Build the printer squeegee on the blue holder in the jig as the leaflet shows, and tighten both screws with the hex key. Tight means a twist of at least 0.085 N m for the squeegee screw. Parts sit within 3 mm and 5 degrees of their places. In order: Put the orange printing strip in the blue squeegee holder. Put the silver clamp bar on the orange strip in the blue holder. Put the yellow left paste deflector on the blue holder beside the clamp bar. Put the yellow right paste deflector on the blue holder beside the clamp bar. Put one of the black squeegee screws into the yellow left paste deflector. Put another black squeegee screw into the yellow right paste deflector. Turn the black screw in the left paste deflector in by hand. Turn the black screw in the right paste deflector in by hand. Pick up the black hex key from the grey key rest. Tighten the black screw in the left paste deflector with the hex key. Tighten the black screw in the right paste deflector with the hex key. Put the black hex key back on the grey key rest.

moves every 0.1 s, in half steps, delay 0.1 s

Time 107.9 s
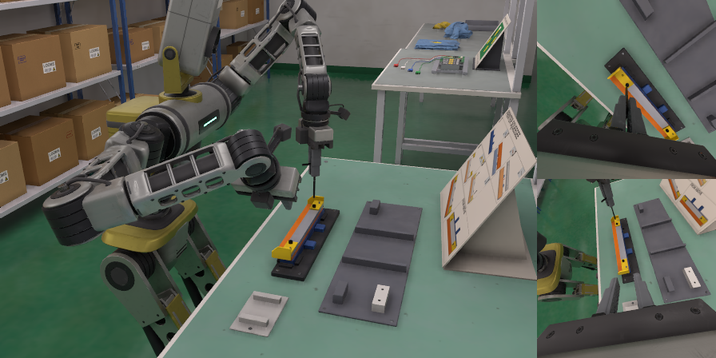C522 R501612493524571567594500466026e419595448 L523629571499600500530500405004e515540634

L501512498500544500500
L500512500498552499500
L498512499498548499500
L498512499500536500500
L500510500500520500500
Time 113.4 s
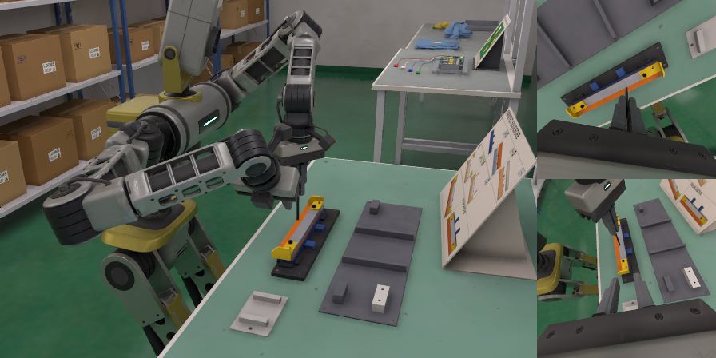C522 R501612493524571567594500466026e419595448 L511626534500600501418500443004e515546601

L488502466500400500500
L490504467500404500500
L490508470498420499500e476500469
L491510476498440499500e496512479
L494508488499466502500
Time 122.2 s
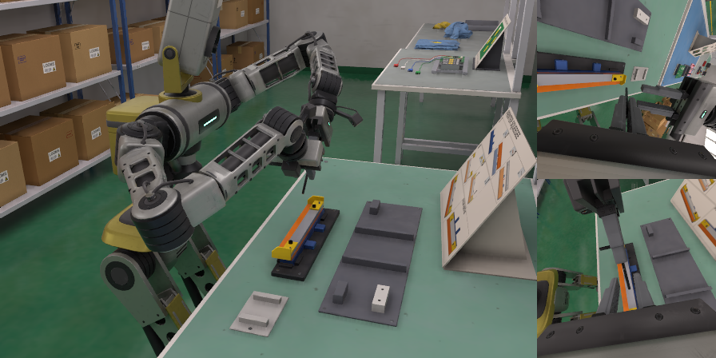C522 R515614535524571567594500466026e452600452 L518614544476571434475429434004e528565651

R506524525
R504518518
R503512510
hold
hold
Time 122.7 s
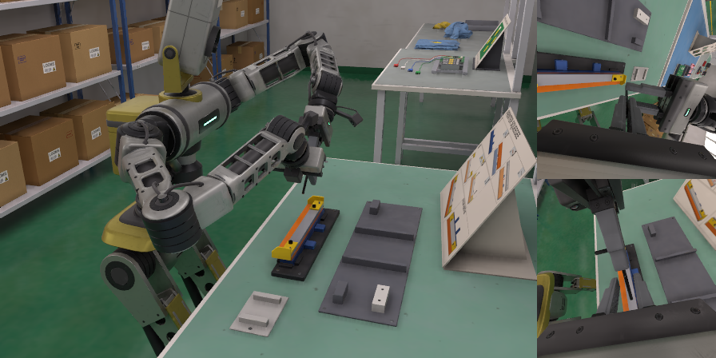C522 R517619540524570567594501466026e456601453 L518614544476571434475429434004e528564651

R500498500500500500474
hold
hold
hold
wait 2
L500500500500498500525
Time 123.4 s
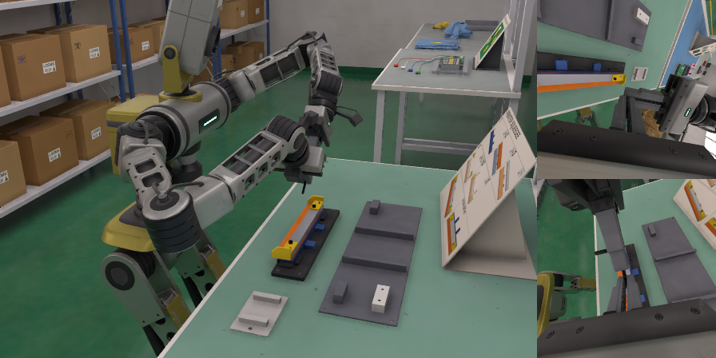C522 R517619540524570567594501466005e456601453 L518614544476571434475429434004e528564651

hold
hold
hold
L502494504
L506484515
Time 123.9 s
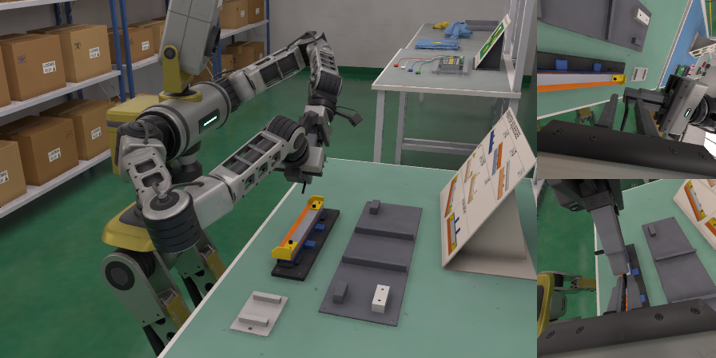C522 R517619540524570567594501466005e456601453 L518614544476571434475430433029e528564652

L510470530
L515456546e476498545
R496504492497500500500 L520456563500502500534e470504560
R491510478492500501500 L527468578
R483518460485500504500 L531482586500500500540
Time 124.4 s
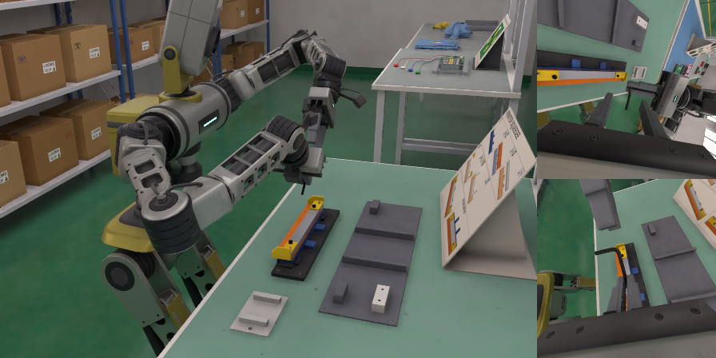C522 R516620539524571566594500465005e455601453 L522605556476571433475429434061e524565661

R471530438477500508500 L531494586500500500533
R461536418472508517500 L525500574500500500523
R455540406473526530500 L518502553
R454542401473548540500 L510502530
R456544399475568546500
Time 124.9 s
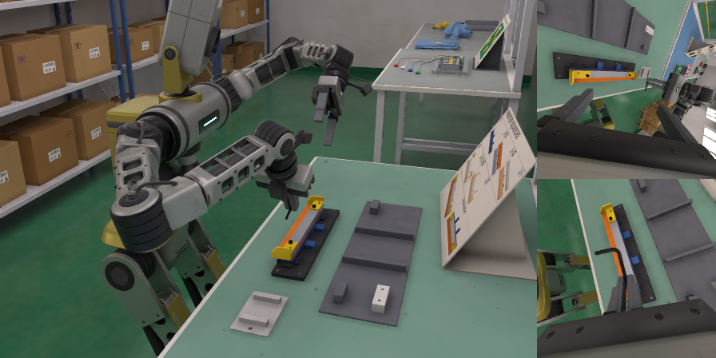C522 R507628519518587547588507453005e445598449 L529603574476570433475429434110e515573677

R454542401476582545500
R456540402474588541500
R460536413476588535500 L500500500
R469530432481590528500
R477524450488592523500e477494498
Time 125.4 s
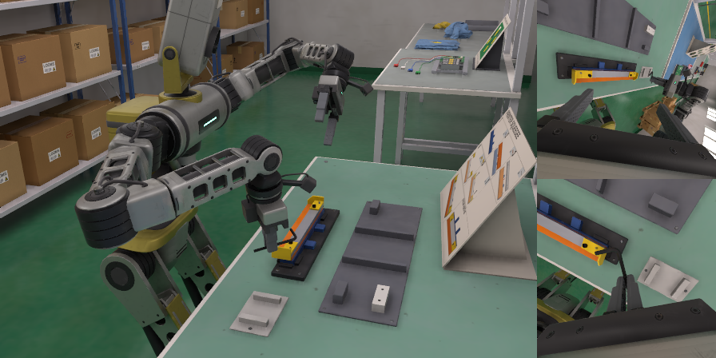C522 R495639495507598518525516404005e432596448 L529603575476571433475429434110e515573678

R482520464491592518500e481494498
R487516470492592514500e490496500
R489516474492592511500
R490516477493592510500
R490518477494592508500
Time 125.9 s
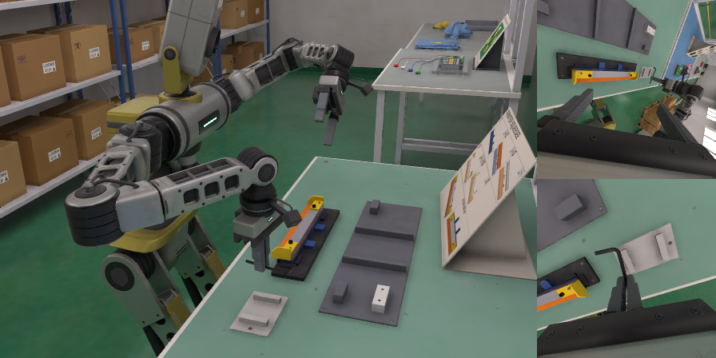C522 R491644486502600506442507419005e427595448 L529603575476571433475429434110e515573678

R488522479495592506500
R490524480494592505500
R494524485495592504500
R496524492496592502500
R498520496497584500500
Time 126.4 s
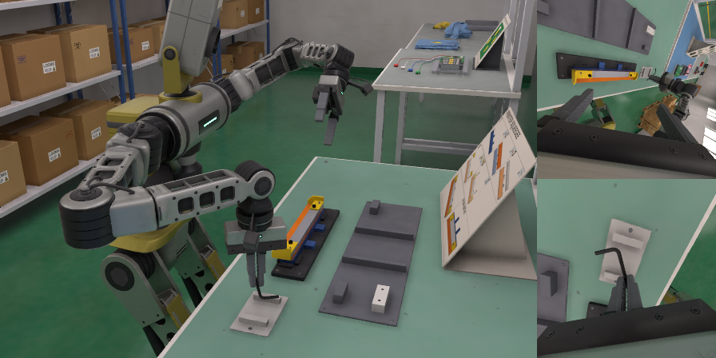C522 R489650481500600501400500491005e424596448 L529603575476571433475429434110e515573678

R500510497500568500500
R500502500500544500500
hold
R500498500500504500500
hold
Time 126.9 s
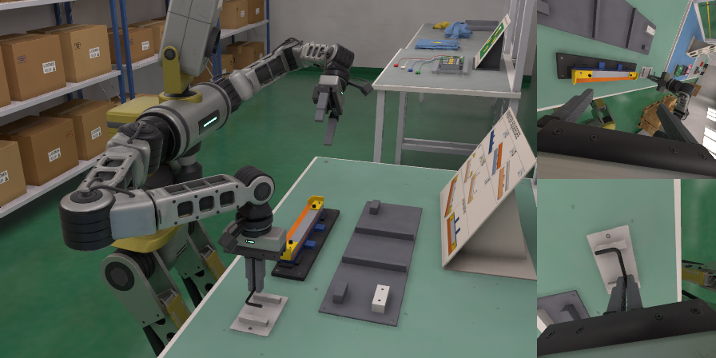C522 R488652480500600500406500533005e424597448 L529603575476571433475429434110e515573678

R500500500
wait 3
R500506500
R500512500
R500516500500498500500
R500516500
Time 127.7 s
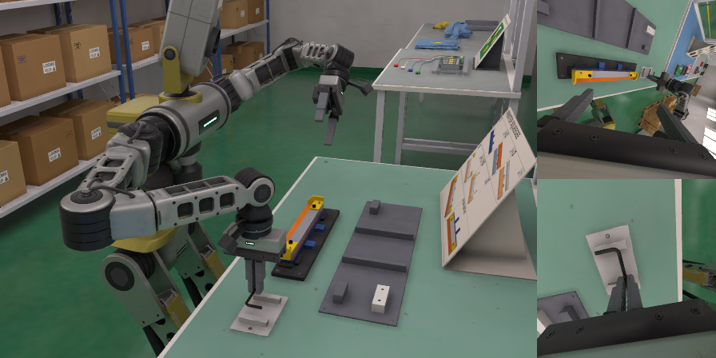C522 R488653480500600500406500533005e424597448 L529603575476571433475429434110e515573678

R500514500
R500512500
R500510500
R500508500
R500506500
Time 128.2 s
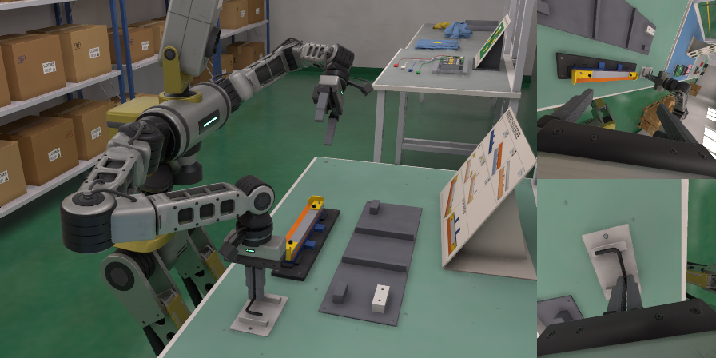C522 R488657480500600500405500533005e424598448 L529603575476571433475429434110e515573678

R500506500
hold
R500504500
hold
hold
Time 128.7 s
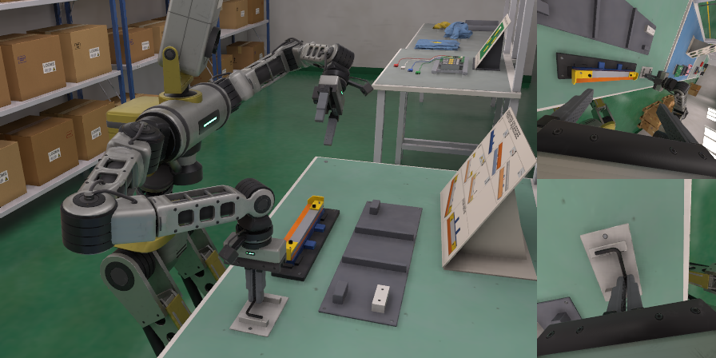C522 R488658480500600500405500533005e424598448 L529603575476571433475429434110e515573678

hold
R500500500500500500519
hold
hold
hold
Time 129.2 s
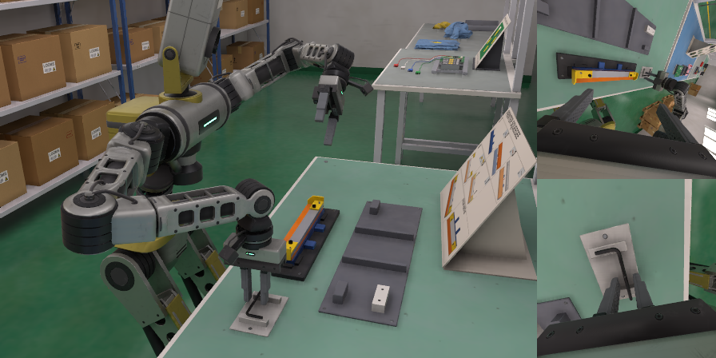C522 R488659480500600500405500533024e424598448 L529603575476571433475429434110e515573678

R500494500
R500484500
R500472500500500500513
R500460500
R500448500500500500534e501482498
R500440500
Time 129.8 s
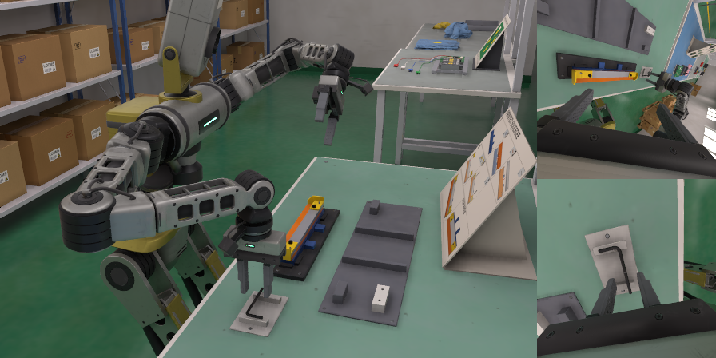C522 R488653480500600500405500533037e424597448 L529603575476571433475429434110e515573678

R500434500500500500532
R500436500
R500446500502500501513
R500462500
R500476500
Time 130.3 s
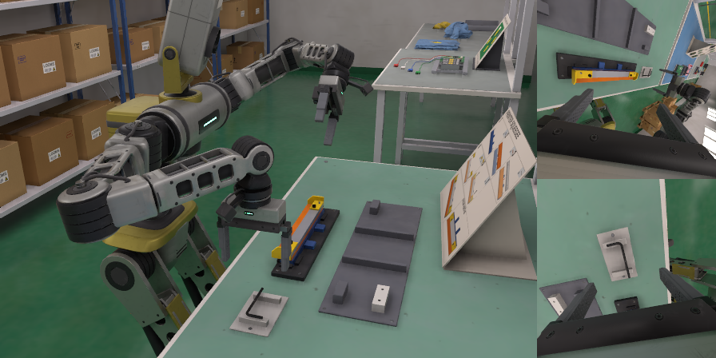C522 R488637481500600500406500533110e425593448 L529603575476571433475429434110e515573678

hold
hold
hold
hold
hold
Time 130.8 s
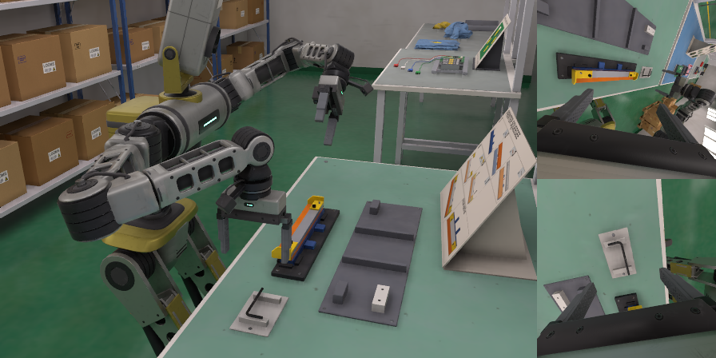C522 R488634480500600501406500533110e426593448 L529603575476571433475429434110e515573678

hold
hold
hold
hold
hold
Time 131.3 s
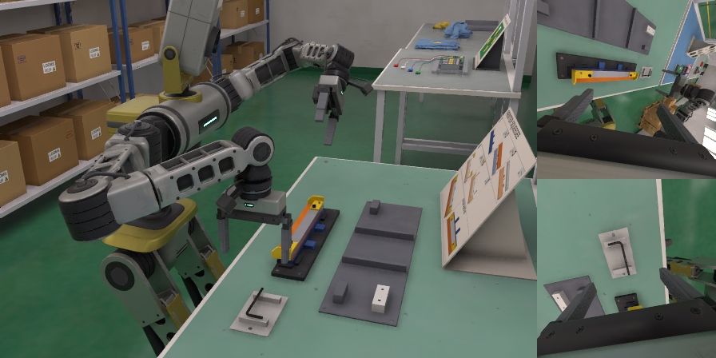C522 R488634481500600501406500533110e426593448 L529603575476571433475429434110e515573678

done
